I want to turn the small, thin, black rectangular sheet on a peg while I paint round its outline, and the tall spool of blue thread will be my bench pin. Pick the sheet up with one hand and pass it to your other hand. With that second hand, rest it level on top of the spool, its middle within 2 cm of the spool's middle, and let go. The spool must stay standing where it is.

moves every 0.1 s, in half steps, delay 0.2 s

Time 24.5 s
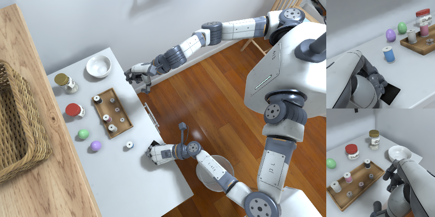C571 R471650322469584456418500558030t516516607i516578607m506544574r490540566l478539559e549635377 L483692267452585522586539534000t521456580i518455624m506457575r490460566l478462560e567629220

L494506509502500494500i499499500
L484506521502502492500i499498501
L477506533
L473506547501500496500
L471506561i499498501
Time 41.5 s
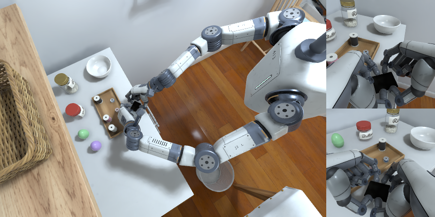C571 R465683315475583450411501545019t516523607i517569608m506545564r490543557l478541552e550640374 L464682314530574560589501454019t517478607i517431608m506457570r490460562l479461556e535645254

hold
Lm500499498r500499499
L500500500l500499499
Lr500499499
Lr499499499
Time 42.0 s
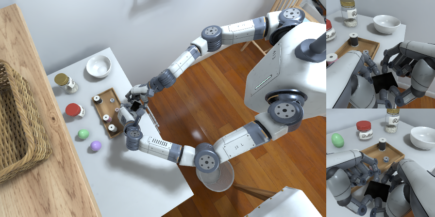C571 R465683315475583450411501545019t516523607i517569608m506545564r490543557l478541552e550640374 L464682314530574561589501454019t517478606i517431608m506456566r490460559l479460553e535645254

Lr499499499
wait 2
Rt500502499i501497499
Rt500499500i500499500 L500500500
Rt500498500i500502500
Rt499495500i499505500 Lt500497499i501505499
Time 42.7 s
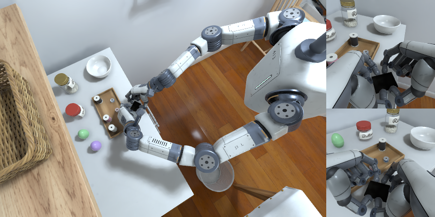C571 R465683315475583450411501545019t517523607i517569608m506545564r490543557l478541552e550640374 L464682314530574561589501454020t517478606i517431608m506456565r490458558l479459552e535645254

Rt499493501i499510500m500499503r500500502l500499502
Rt499495500m500499506r500498504l501498503
Rm500499507r500500504l500498506
Ri500501499m500500506r500498505
R503494503m500500504r500499505
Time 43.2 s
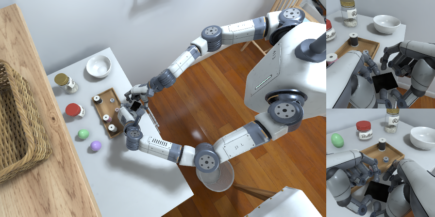C571 R465683315475583450411501545030t516516608i516578608m506544568r490542560l479540554e550640374 L464682314530574560589501454019t517478607i517431608m506456565r490458558l479459552e535645254

R507482512m500500503l501500502e498486524
R516470525e498480545 L497494495500498500500
R529464539r500500501e503482565 L494486484500496500500
R541464548e510486577 L493482471500490500500
R548470552e518490579 L498484460500484500500
